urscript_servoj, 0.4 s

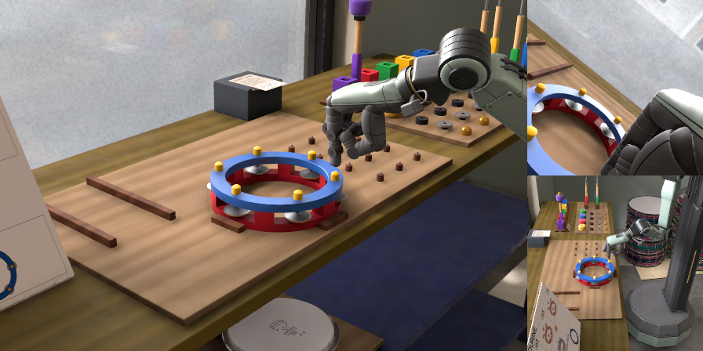R joints -46 -7 133 -36 -84 36, 458 226 880, 28 0 -96, 96 0 28, 0, tips 28 52 97, 23 58 149, 8 52 89, -14 48 80. Torso joints 595. Camera -97 1175 1320, 55 -74 -40, -80 -60 1
servoj([-0.8099, -0.1295, 2.3160, -0.6226, -1.4700, 0.6370])
rq_move(255)
set_thumb([0.028, 0.052, 0.097])
set_index([0.023, 0.058, 0.149])
set_middle([0.008, 0.052, 0.089])
set_ring([-0.014, 0.048, 0.080])
set_torso([0.595])

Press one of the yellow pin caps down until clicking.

servoj([-0.8190, -0.1693, 2.2582, -0.6430, -1.3852, 0.7045])
set_thumb([0.028, 0.053, 0.096])
set_middle([0.008, 0.052, 0.090])
set_ring([-0.013, 0.048, 0.080])
